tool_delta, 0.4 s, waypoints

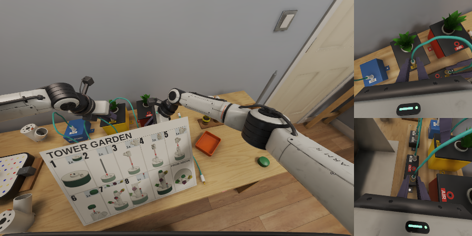R -163 517 352, -64 75 -16, -22 2 97, 22. L -313 453 406, 1 87 49, 100 0 -1, 21. Base. Head 0 49. Camera 581, 0 75 66, 100 0 0

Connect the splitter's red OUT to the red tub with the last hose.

R480500366504476548500 L521537360488501520500 B500500500
